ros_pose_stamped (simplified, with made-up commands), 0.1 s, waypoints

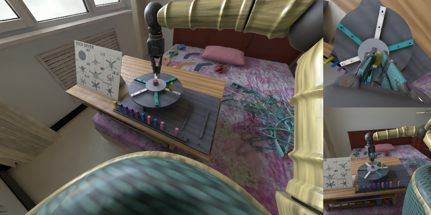R 637 268 201, -1 -1 -100, 33 -94 0, 13. Camera 122 29 524, 60 25 -76, 38 -93 0
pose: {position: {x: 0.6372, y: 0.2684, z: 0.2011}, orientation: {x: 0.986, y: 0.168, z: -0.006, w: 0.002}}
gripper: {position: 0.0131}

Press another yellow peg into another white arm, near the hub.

pose: {position: {x: 0.6792, y: 0.2984, z: 0.1929}, orientation: {x: 0.982, y: 0.187, z: 0.002, w: 0.003}}
gripper: {position: 0.0002}
